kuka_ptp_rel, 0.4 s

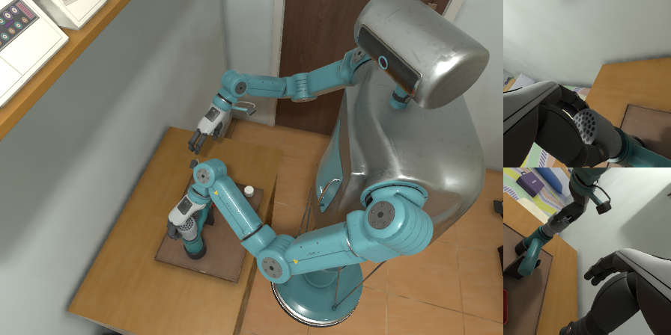R joints 34 28 -27 105 53 -69 -26, 509 -124 273, 26 9 -96, 50 84 21, 78, tips 15 0 124, 21 92 126, 4 94 125. L joints 40 6 -40 88 -11 -110 78, 519 147 215, 1 1 -100, -66 -75 -1, 49, tips 16 -15 124, 23 -79 126, 3 -80 126. Torso joints 449. Base. Camera 274 527 1107, 7 -57 -82, -99 -12 0

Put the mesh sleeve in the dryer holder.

R: PTP_REL {A1 -0.16, A2 -12.12, A3 -3.42, A4 0.05, A5 -17.99, A6 -1.53, A7 21.52}
R: GRIP(57.6)
R: SET_thumb({thumb_x 0.1, thumb_y 13.2, thumb_z -0.1})
R: SET_index({index_x 0.0, index_y -6.9, index_z 0.2})
R: SET_middle({middle_x 0.0, middle_y -2.9, middle_z -0.1})
L: PTP_REL {A1 -1.94, A2 13.29, A3 -0.50, A4 18.06, A5 8.84, A6 6.28, A7 -17.46}
L: GRIP(33.9)
